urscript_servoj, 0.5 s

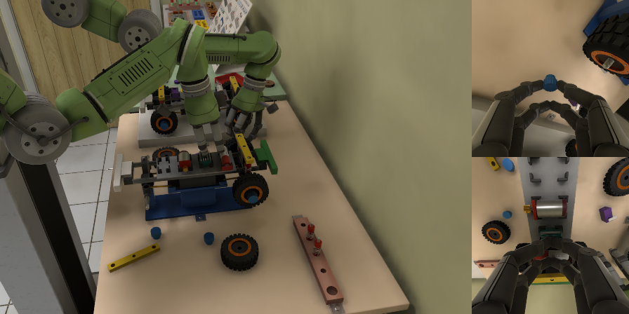R joints -29 -47 66 92 40 -127 -17, 351 -68 164, 17 0 -99, 0 100 0, 0, tips 19 -4 144, 18 5 144, -18 5 146, -18 -4 146. L joints -7 -7 58 36 54 -127 89, 447 112 68, -26 -12 -96, -77 -57 28, 16, tips 19 16 146, 18 -17 146, -18 -5 143, -18 5 143. Torso joints 816. Base. Camera 281 -809 670, 14 80 -58, 99 -17 0
servoj([-0.5112, -0.8261, 1.1434, 1.6072, 0.7036, -2.2155, -0.2964]) # right
rq_move(255) # right
set_thumb([0.019, -0.004, 0.144]) # right
set_index([0.018, 0.005, 0.144]) # right
set_middle([-0.018, 0.005, 0.146]) # right
set_ring([-0.018, -0.004, 0.146]) # right
servoj([-0.1302, -0.1218, 1.0167, 0.6322, 0.9384, -2.2165, 1.5595]) # left
rq_move(223) # left
set_thumb([0.019, 0.016, 0.146]) # left
set_index([0.018, -0.017, 0.146]) # left
set_middle([-0.018, -0.005, 0.143]) # left
set_ring([-0.018, 0.005, 0.143]) # left
set_torso([0.816])
set_base([0.000, 0.000, 0.0000])

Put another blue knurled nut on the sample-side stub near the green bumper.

servoj([-0.5158, -0.8220, 1.1137, 1.6125, 0.6766, -2.1812, -0.3116]) # right
set_thumb([0.019, 0.025, 0.125]) # right
set_index([0.018, -0.035, 0.113]) # right
set_middle([-0.018, -0.037, 0.113]) # right
set_ring([-0.018, 0.038, 0.111]) # right
servoj([0.1608, -0.3029, 0.9484, 0.8242, 1.4012, -2.0763, 0.7819]) # left
rq_move(252) # left
set_thumb([0.019, 0.000, 0.138]) # left
set_index([0.018, 0.006, 0.135]) # left
set_middle([-0.018, 0.011, 0.135]) # left
set_ring([-0.018, -0.011, 0.134]) # left
set_base([0.000, 0.000, 0.0002])
